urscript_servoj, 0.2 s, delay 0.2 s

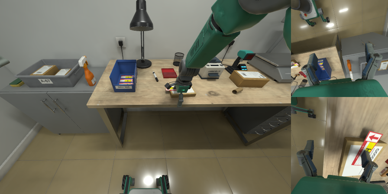R joints 129 -16 -1 95 20 -26 85, 557 -194 21, 13 0 -99, 99 0 13, 116. L joints 165 -18 -42 112 25 -70 -48, 361 431 334, 0 0 -100, 0 100 0, 116. Torso joints 333. Base. Head 0 45. Camera 122 0 459, 71 0 -71, 0 -100 0
servoj([2.2463, -0.2793, -0.0164, 1.6603, 0.3532, -0.4593, 1.4856]) # right
rq_move(0) # right
servoj([2.8816, -0.3129, -0.7289, 1.9557, 0.4329, -1.2252, -0.8446]) # left
rq_move(0) # left
set_torso([0.333])
set_base([0.000, 0.000, 0.0000])
set_head([-0.0014, 0.7859])

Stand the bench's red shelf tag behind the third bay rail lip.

servoj([2.2638, -0.2807, -0.0170, 1.6468, 0.3439, -0.5273, 1.4824]) # right
servoj([2.8834, -0.3131, -0.7296, 1.9563, 0.4322, -1.2260, -0.8452]) # left
set_base([0.000, 0.000, 0.0002])
